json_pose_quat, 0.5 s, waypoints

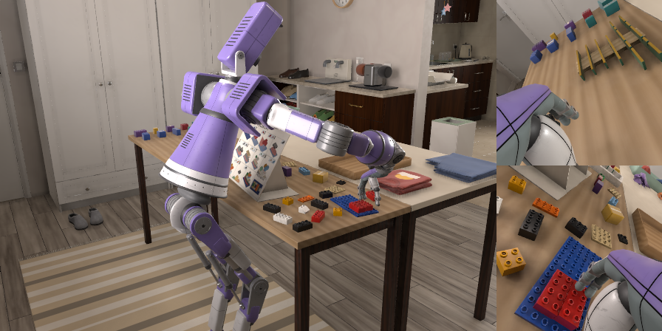R 420 -386 855, -2 -8 -100, 20 98 -9, 76, tips 15 1 124, 24 92 125, 6 92 125, -10 41 62. L 378 701 888, 0 0 -100, 21 -98 0, 96, tips 15 12 123, 21 -106 124, 4 -106 125, -13 -107 122. Base. Camera -784 -1494 1498, 50 81 -30, 85 -53 -3
{"right": {"position": [0.420, -0.386, 0.855], "rotation": [0.006, -0.099, -0.994, 0.043], "gripper": 0.076, "thumb": [0.015, 0.001, 0.124], "index": [0.024, 0.092, 0.125], "middle": [0.006, 0.092, 0.125], "ring": [-0.010, 0.041, 0.062]}, "left": {"position": [0.378, 0.701, 0.888], "rotation": [0.001, 0.994, 0.106, 0.002], "gripper": 0.096, "thumb": [0.015, 0.012, 0.123], "index": [0.021, -0.106, 0.124], "middle": [0.004, -0.106, 0.125], "ring": [-0.013, -0.107, 0.122]}, "base": [0.000, 0.000, 0.000]}

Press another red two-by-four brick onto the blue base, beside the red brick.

{"right": {"position": [0.418, -0.397, 0.834], "rotation": [0.046, -0.100, -0.992, 0.057], "middle": [0.006, 0.093, 0.126], "ring": [-0.010, 0.040, 0.066]}, "left": {"position": [0.378, 0.700, 0.888], "rotation": [0.001, 0.995, 0.102, 0.002]}}
